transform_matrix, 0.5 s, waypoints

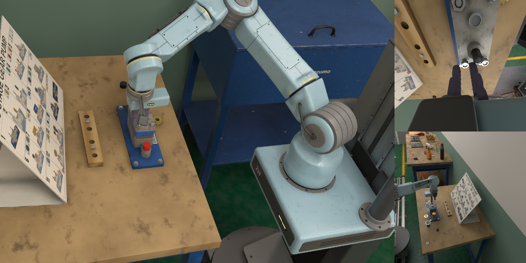R 532 -168 111, -1 1 -100, -100 -9 0, 16. Camera 821 788 1071, -32 -65 -69, -94 28 17
matrix: 0.095 -0.995 -0.005 0.532 -0.995 -0.095 0.012 -0.168 -0.012 0.004 -1.000 0.111; gripper: 0.016

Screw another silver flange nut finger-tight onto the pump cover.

matrix: 0.891 -0.454 -0.013 0.528 -0.454 -0.891 0.003 -0.160 -0.013 0.003 -1.000 0.112; gripper: 0.020
